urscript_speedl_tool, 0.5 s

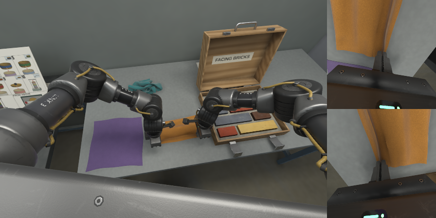R 186 760 330, 0 100 1, -16 -1 99, 3. L -42 759 288, 0 100 1, 16 1 -99, 2. Base. Head 7 57. Camera 777, 0 84 54, 100 0 0

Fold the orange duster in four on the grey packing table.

speedl(in_tool([0.004, 0.011, -0.113, 0.03, -0.01, 0.12]), a=5) # right
rq_move(245) # right
speedl(in_tool([-0.002, -0.048, -0.112, -0.01, 0.00, 0.11]), a=5) # left
rq_move(255) # left
set_base([0.000, 0.000, 0.000])
set_head([0.00, 0.00])
